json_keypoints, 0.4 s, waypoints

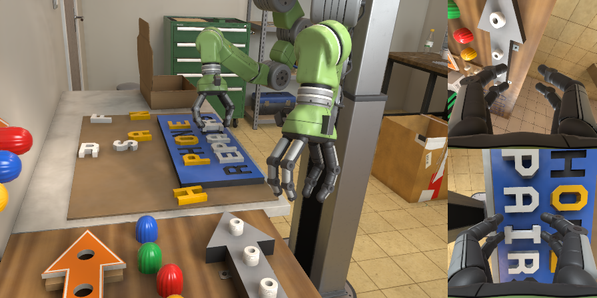R 313 -22 881, 0 36 -93, 100 0 0, 61, tips 18 -39 147, 18 38 147, -18 40 147, -18 -40 147. L 305 560 962, 18 31 -93, -95 -20 -25, 50, tips 18 33 147, 18 -33 147, -18 -33 147, -18 33 146. Base. Camera 610 1105 1292, -26 -88 -39, -96 26 6
{"right": {"points": [313.0, -65.4, 992.8, 272.8, -22.2, 880.7, 353.9, -22.5, 880.8], "thumb": [18.4, -38.7, 146.8], "index": [18.4, 38.4, 146.7], "middle": [-18.4, 39.8, 146.7], "ring": [-18.4, -39.8, 146.6]}, "left": {"points": [283.2, 522.9, 1073.8, 271.7, 553.1, 953.1, 338.0, 567.5, 970.7], "thumb": [18.4, 32.9, 146.8], "index": [18.4, -33.2, 146.6], "middle": [-18.4, -32.7, 146.6], "ring": [-18.4, 32.9, 146.4]}, "base": [0.0, 0.0, 0.000]}

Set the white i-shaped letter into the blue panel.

{"right": {"points": [314.2, -65.9, 980.9, 272.6, -23.1, 869.0, 354.4, -22.9, 868.6], "thumb": [18.4, -38.6, 146.5], "index": [18.4, 38.9, 146.4], "middle": [-18.4, 28.8, 145.7], "ring": [-18.4, -29.0, 145.6]}, "left": {"points": [283.5, 522.9, 1073.8, 271.7, 553.1, 953.0, 338.5, 567.5, 970.7], "thumb": [18.4, 33.0, 146.8], "index": [18.4, -33.7, 146.5], "middle": [-18.4, -33.0, 146.7], "ring": [-18.4, 32.7, 146.9]}, "base": [0.0, 0.1, 0.000]}
